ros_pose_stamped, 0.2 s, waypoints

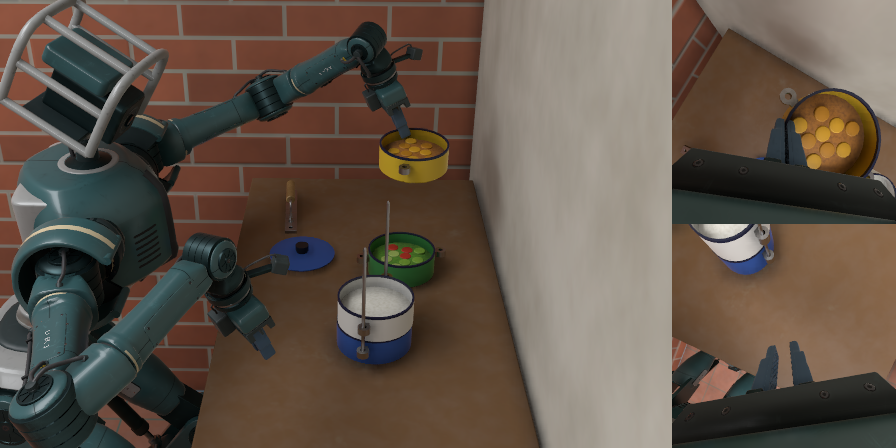R 344 -246 919, 30 22 -93, 59 -81 0, 18. L 580 296 1052, 37 13 -92, 30 -95 -2, 2. Base. Camera 490 -1352 1775, -2 87 -50, 100 3 0
right_pose: {position: {x: 0.3442, y: -0.2462, z: 0.9190}, orientation: {x: -0.934, y: -0.303, z: -0.180, w: 0.060}}
right_gripper: {position: 0.0176}
left_pose: {position: {x: 0.5803, y: 0.2965, z: 1.0515}, orientation: {x: -0.968, y: -0.149, z: -0.197, w: 0.039}}
left_gripper: {position: 0.0019}
base: {forward: 0.0000, left: 0.0000, turn_left: 0.000}

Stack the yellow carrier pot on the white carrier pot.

right_pose: {position: {x: 0.3442, y: -0.2464, z: 0.9195}, orientation: {x: -0.934, y: -0.303, z: -0.181, w: 0.060}}
left_pose: {position: {x: 0.5685, y: 0.2491, z: 1.0829}, orientation: {x: -0.968, y: -0.150, z: -0.198, w: 0.034}}
left_gripper: {position: 0.0005}
base: {forward: -0.0002, left: 0.0000, turn_left: 0.000}
